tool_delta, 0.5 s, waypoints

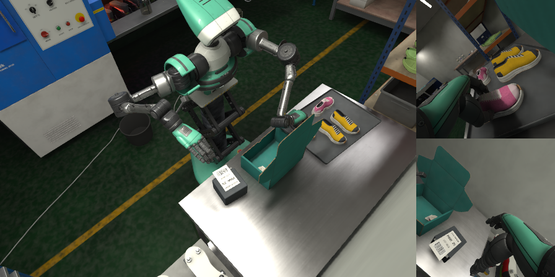R -113 862 594, 20 97 -15, 76 -25 -59, 96, tips 15 -12 123, 21 106 124, 4 106 125, -13 107 122, -28 104 102. L 367 1116 899, 27 94 23, -73 35 -59, 31, tips 15 -22 124, 23 -68 125, 6 -68 124, -9 -40 62, -21 -39 55. Base. Camera 2065, -8 79 60, 100 10 0

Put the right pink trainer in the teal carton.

R500500500t500500500i500500500r500500500l500500500 L500494483500500500484t502480495i499509498m500508497r500500497l500500497 B500500500
